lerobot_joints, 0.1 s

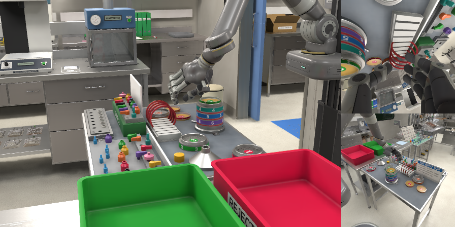R joints -7 43 23 102 -91 66 51, 671 93 159, 39 -50 -77, 92 24 31, 27, tips 0 -27 176, 30 24 178, 0 24 178, -30 24 178. Torso joints 885. Base. Camera 962 1497 539, -17 -94 -30, -98 18 -1
{"j1.pos": -7.3, "j2.pos": 42.9, "j3.pos": 22.6, "j4.pos": 101.7, "j5.pos": -91.5, "j6.pos": 66.2, "j7.pos": 50.8, "grip.pos": 18, "thumb_x.pos": 0.0, "thumb_y.pos": -26.5, "thumb_z.pos": 176.1, "index_x.pos": 30.3, "index_y.pos": 24.1, "index_z.pos": 177.9, "middle_x.pos": 0.0, "middle_y.pos": 24.1, "middle_z.pos": 178.4, "ring_x.pos": -30.3, "ring_y.pos": 24.4, "ring_z.pos": 178.0, "t1.pos": 885.0, "forward.pos": 0.0, "left.pos": 0.0, "turn_left.pos": 0.0}

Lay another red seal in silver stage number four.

{"j1.pos": -14.0, "j2.pos": 48.9, "j3.pos": 17.5, "j4.pos": 95.0, "j5.pos": -96.4, "j6.pos": 73.0, "j7.pos": 56.4, "grip.pos": 14, "thumb_x.pos": 0.0, "thumb_y.pos": -22.5, "thumb_z.pos": 174.1, "index_x.pos": 30.3, "index_y.pos": 21.1, "index_z.pos": 176.9, "middle_x.pos": 0.0, "middle_y.pos": 20.1, "middle_z.pos": 177.4, "ring_x.pos": -30.3, "ring_y.pos": 21.4, "ring_z.pos": 177.0, "t1.pos": 885.0, "forward.pos": 0.0, "left.pos": 0.0, "turn_left.pos": 0.0}
